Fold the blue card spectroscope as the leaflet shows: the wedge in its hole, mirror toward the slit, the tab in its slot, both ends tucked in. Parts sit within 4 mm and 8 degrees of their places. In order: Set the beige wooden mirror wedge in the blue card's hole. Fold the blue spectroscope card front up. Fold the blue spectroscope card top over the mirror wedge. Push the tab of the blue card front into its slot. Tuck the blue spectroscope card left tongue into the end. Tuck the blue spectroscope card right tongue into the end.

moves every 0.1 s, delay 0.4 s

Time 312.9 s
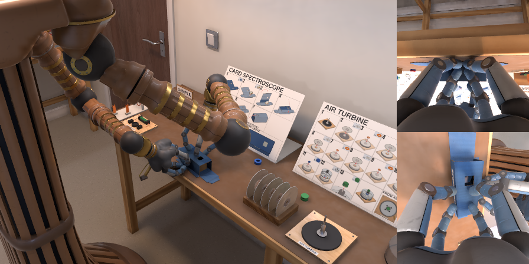C533 R500730573473594481404477518046t500468679i533500679m500533679r466500679e524656483 L484740563560567543420553529012t500515678i515500679m500483679r483501679e380693615

R487515493
Lt500511505
Lt500512505i506502501r482491506
hold
Ri501499502r516513493 Lr482490506
R489513494 L506501508t500512505m490477508
R492509495r516514493 L504500506i505502503
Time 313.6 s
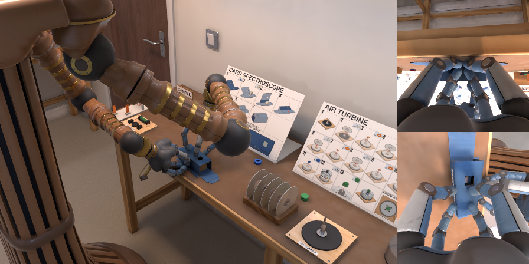C533 R500730573474595481404477518046t500467679i533500679m500533679r466499679e524656483 L484740562560567543420553529012t500515678i516500678m500484679r484501679e380693615

R495506497 L502500504
R497502499m497500501 L500500502t500512505r483490506
R497501499m497499500r516512492 L500500502t500512505m490479507
R496501498t500502499i501497501
Rm497498499 Lm493485505r488494504
Rt500501499r515509493 L501501503t500510505i503501502m493486504r489496504
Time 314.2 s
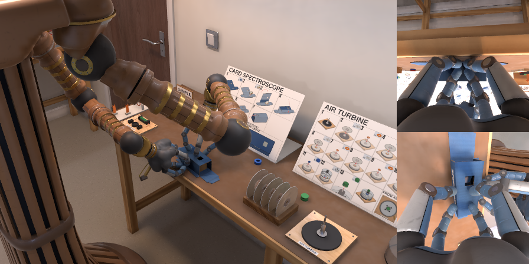C533 R500730573473594480404477518046t500468679i533501679m501534679r466501679e524656483 L484740562560567544420553529014t500516678i517500678m500482680r482500679e380693615

Rt500501499i500497500m496497499r515508493 Lm494488504r490497504
R496503499t500500499 L500501502499498501500m494489504r491498504
R499503502500497501500i500496499r515507493 L498499499498497503500t500509503m495491503r492498503
R500500503500496501500t500496500i504496499m498502499r511507493 L494495496496497506500t500508503i502501501m496493502r494499502
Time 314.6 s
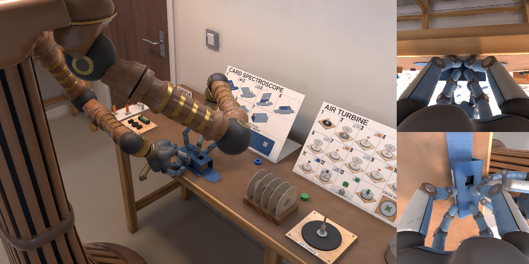C533 R501729574473594480405476518045t500469678i533501680m501534680r468503679e524656484 L484740562560567544420553529020t500518679i518500679m498478682r479496681e380693615

R500497502t500495501m499503499r507505495 L490490494493499509500i499500500m497496501r496500502
R500490500499499500500i503500499m500504499r502504497 L483486498490500511500t500507501i502499498m499496499r494501500
R499482499498500502500i501502500m502502500r493495503e508486506 L473485509488500511500t500499498i501499498m504504497r500503498
R498481500498502503500t500505500i493503500m502495501r497492505e510483505 L470487522487501510500t500495497m506507496r505504496
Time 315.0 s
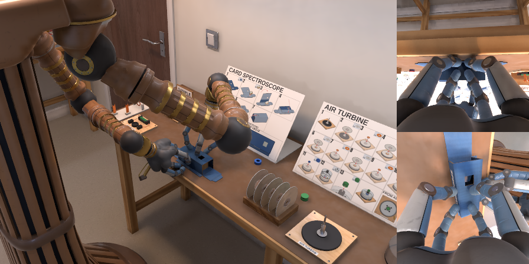C533 R501730575473594480404476516044t500469677i534499680m498532679r472506677e524656485 L483739561557570544418551526027t500520680i519501681m496473683r476496682e379694613

R498486500499504502500t500511500i488502500m502490501r503492505 L474489531486501510500m505508497r506503497
R499491499500512502500t500511500i488501500m501489500r506495503 L481491536486501511500t500497498r505502498
R500492496500522504500t500510500r503498501 L489493539487501511500
R499493494501528505500t500504500i494500500m500494500r503499500 L498495541487501511500e487490521
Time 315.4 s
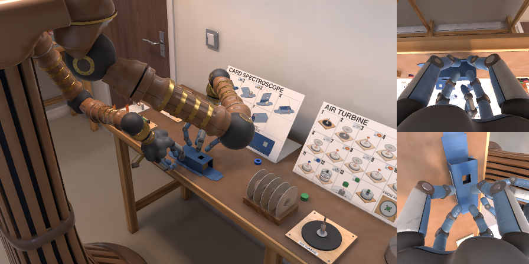C533 R501724574471593478405474516052t500464679i537499679m499536678r474507675e526652486 L474734563545584532411541519033t500525681i520500679m496472682r473498681e375695614

R499494493501530505500i496500499m500497499r504500499 L506498541487501511500
R498496492500530505500t500506496i488500494m500488494r513500494 L513503539487502510500
R497499491500529505500t500501500i497500499m500497499r502500499e481519466 L519510535486502510500
R497500491501529505500t500505498i493500497m500493497r506500497e478520464 L518514527488501508500
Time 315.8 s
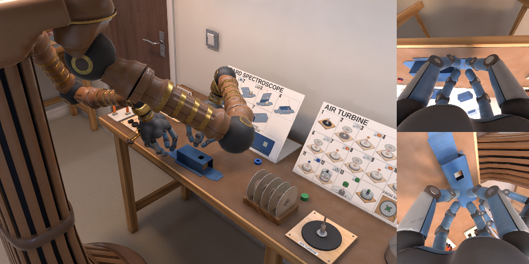C533 R501720574462592486413470539027t500478679i525500679m500525679r477500679e526653481 L467731579531594513405529514023t500521679i520500679m500479679r479500679e364691627

R497502491501530505500t500507497i489500495m500490495r509500495e473523465 L511516515491500506500
R496504491501530505500t500498502i504500503m500503503r495500503 L504513505495500503500
R496504492501529505500t500495503i508500504 L501506501
R496505494500529505500m500507504 L499501500500500500500
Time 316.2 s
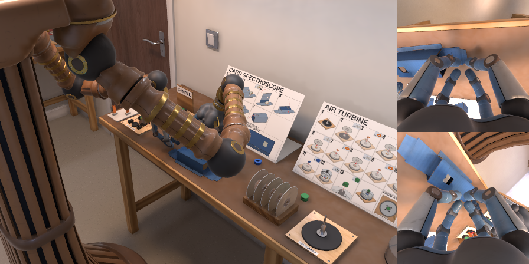C533 R500719571454589507441464573017t500481677i517500677m500518676r484500676e518662465 L474734594515599493402516511023t500521679i520500679m500479679r479500679e366687632

R497507495500529505500
R498507497500526504500
R498505498500520503500
R498503499500512502500
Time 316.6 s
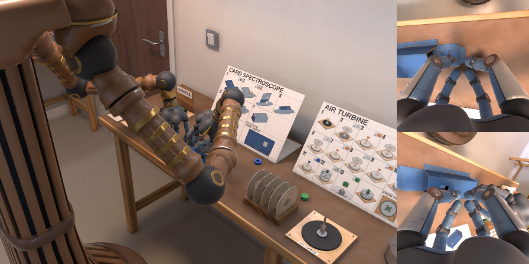C533 R499720568456585530483460590019t500480678i519500678m500519678r481500678e503672449 L476738596511599486401512511023t500521679i520500679m500479679r479500679e370686633

R499501500500505501500
hold
hold
hold
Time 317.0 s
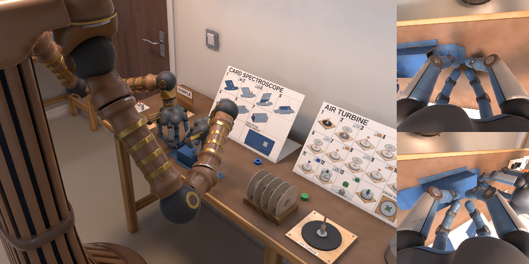C533 R499723567464582544516459590021t500480679i521500679m500520679r480500679e487681441 L476738596510599486401512511023t500521679i520500679m500479679r479500679e370686633

L498499500
hold
R497499499
L498499500
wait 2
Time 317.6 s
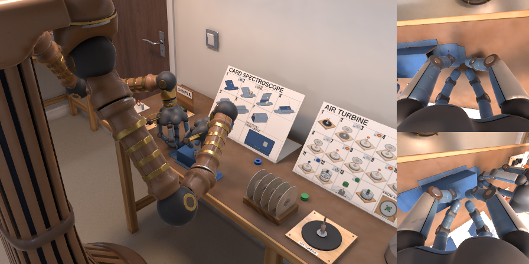C533 R499723568465582545520459589021t500480679i521500679m500520679r480500679e485682440 L476738596510599487401512511023t500521679i520500679m500479679r479500679e370686633

hold
R497504500500492500500 L490501493500492500500
R496507500500485500500 L483503486500486500500
R497509500500489500500 L488504488500490499500
R498510500 L496505495
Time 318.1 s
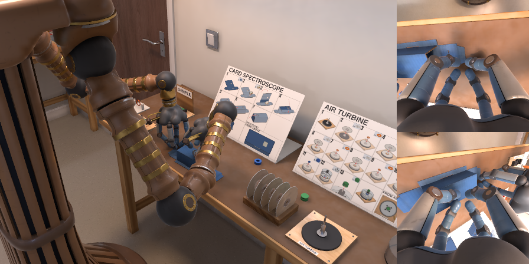C533 R499723567465582545520459589021t500480679i521500679m500520679r480500679e484682440 L476738596510599487401512511023t500521679i520500679m500479679r479500679e370686633

R499512500 L500505498500499500500
R499514500 L501503498
R499512501t500494503r496497501 L503502498
Rt500490505r493495503 L504501497
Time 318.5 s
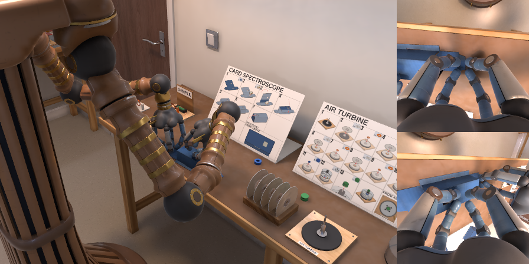C533 R498726567459582540507459591021t500480679i521500679m500520679r480500679e489680443 L472739592513598488401512497022t500521679i520500679m500479679r479500679e364691627

Rt500487507r491494504 L504501495r500498500
Rt500486508r490493505 L504501495
Rt500484509r489493506 L503501496t500499500r502495499
Rt500482509r488492506 L502500496t500498500r503494499
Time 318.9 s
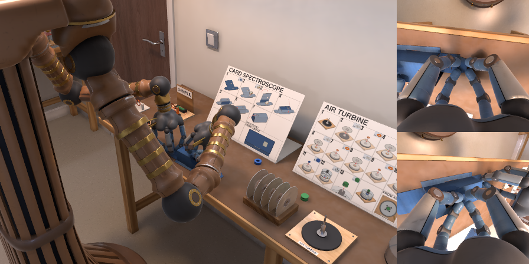C533 R498728566459582540507459591013t500488674i521500679m500520679r485505676e488681442 L472741591513599488401512496022t500521678i520500679m500479679r479502679e365691626

Rt500481510r487491507 L502498497t500497499r504493499
Rt500480510r486491507 L502496497t500497499r505492499
Rt500478510r484491507 L503493497t500496499r506491498
Rt500477511r483491507 L504491496r508491497
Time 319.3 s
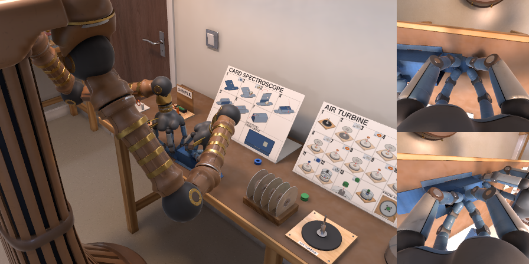C533 R498728567459582540507459591013t500487674i521500679m500520679r485504676e489681443 L473740591512599489401512496024t500523679i520500679m500479679r477505679e367691626

Rt500476511r482491507 L504493495t500496498r509490496
Rt500475511r481491507 L505498495t500495497r510489495
Rt500474511r481491507 L505501495r512488494
Rt500473510r480492507 L504501495r514487494
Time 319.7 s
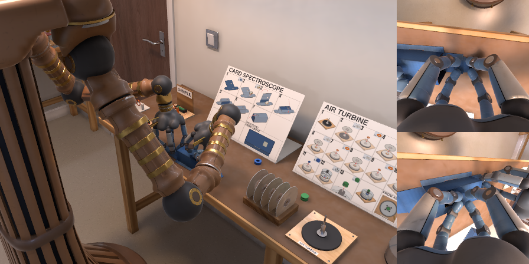C533 R498728567459582540507459591015t500486675i521500679m500520679r485502677e489681443 L474739590512599489401512496024t500523680i520500679m500479679r474505681e368691626

Rt500472511r479492508 L504499495t500501501r515487493
Rr479492508 L502497496t500502501r517486492
Rt500472511r478493508 L496497502t500502501r519485491e494498504
Rr477493508 L491499507r519485490
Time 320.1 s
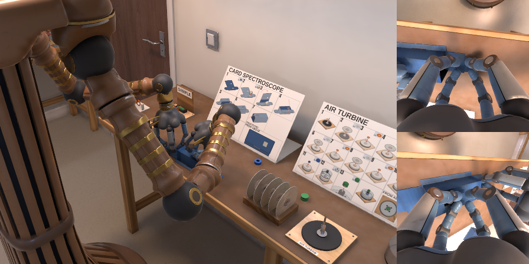C533 R498728567459582540507459591016t500484676i521500679m500520679r483500677e489680443 L474738590512599489401511496020t500519678i520500679m500479679r472506682e369690626

Rt500471510r476493508 L491502507r518486490
Rr475493509 L492505504
Rt500470511 Lr509493495
Rr474494509 L499501500r499497501
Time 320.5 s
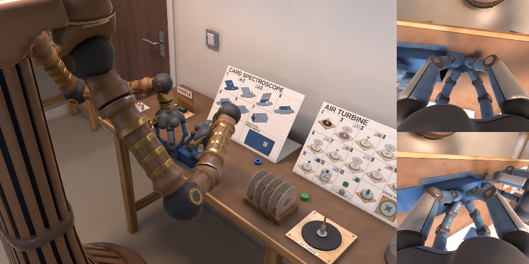C533 R498727567459582540507459591017t500484677i521500679m500520679r483499677e489680443 L474737590512599489401511496021t500520679i520500679m500479679r475503681e368690627

R497513499r473494509 Lm499501499r491503505
Rt500470511r472495510 Lr490505505
Rr471495510 Lr492510504
Rt500469511
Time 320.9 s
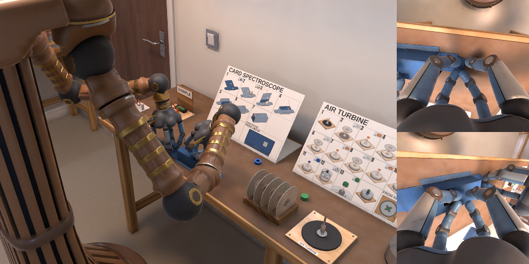C533 R498727567459582540507459591017t500483676i521500679m500520679r483499677e489680443 L471739593513598488401513496022t500520679i520500679m501478680r490490673e364691627

Rr470495510
Rr469496510 L500500501
Rr468496510
Rt500468511r467496511
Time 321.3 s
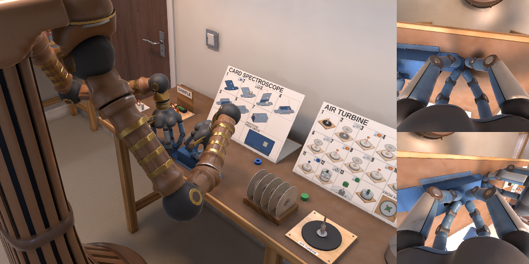C533 R498727567459582540507459591017t500483676i521500679m500520679r483499677e489680443 L471739593513598488401512497021t500520679i520500679m500479679r482493677e364691627

Rr466496511
Rr466497511
Rt500468511r465497511 L501502500500501500500
Rr464498511 L502506500499502499500
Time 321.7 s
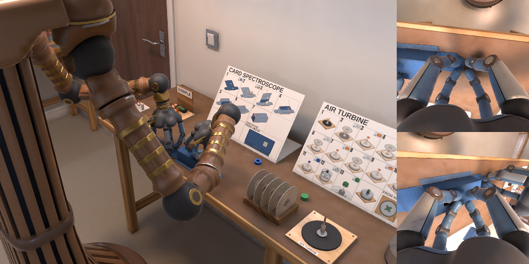C533 R498727567459582540507459591018t500483676i521500679m500520679r483499677e489680443 L471739593513598488401512497021t500520679i520500679m500479679r479500679e364691627

Rt500468511r463498511 L504506498
L504503496
Rr462498511 L504501495
Rt500468511r462499511 L505501495t500501500
Rr461499511 L504499495
Rt500468511r461499511 L503498496r502497500
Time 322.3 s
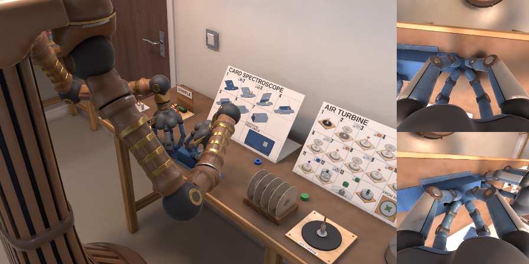C533 R498727567459582540507459591018t500482677i521500679m500520679r482499677e489680443 L472741593513598487401513498021t500520679i520500679m500479679r479500679e364691627

Rr460500511 L502496497499500499500r504496499
L502493498498500498500t500498499r505494498
Rr459500511 L502491498r507493497
Rr458500511 L503489497t500499500r508493497
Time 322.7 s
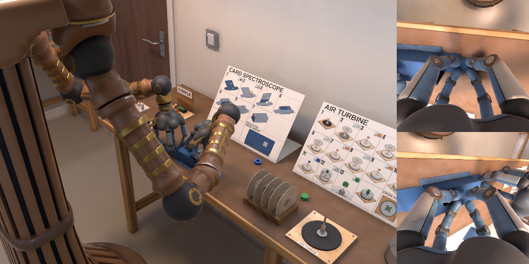C533 R498727567459582540507459591019t500482677i521500679m500520679r482499677e489680443 L474740591513598487401513498023t500522679i520500679m500479679r476503680e366690627

Rt500468511 L504488495r509492496
Rr458500511 L506488494500501500500r509491496
Rr458501511 L507489493r511490495
L508489491500501500500r511489495
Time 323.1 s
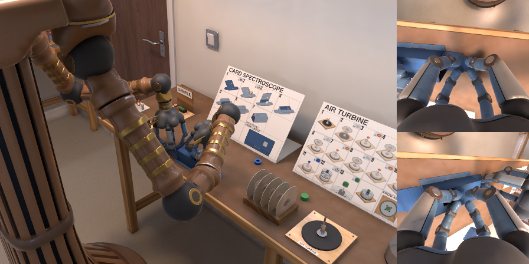C533 R498727567459582540507459591019t500482677i521500679m500520679r481499678e489680443 L474738591514598486401514497022t500521679i520500679m500479679r475505681e366691627

L510490489
L510491490r501499500
L509492491r496504502
L509493491499500498500r495505503
